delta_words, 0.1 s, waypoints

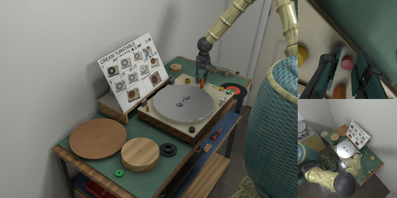R 302 924 1420, 1 100 2, 99 0 -12, 28. Base. Camera 1042, -1 60 80, 100 1 0

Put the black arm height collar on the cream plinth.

R up 15 away 1 B500500500
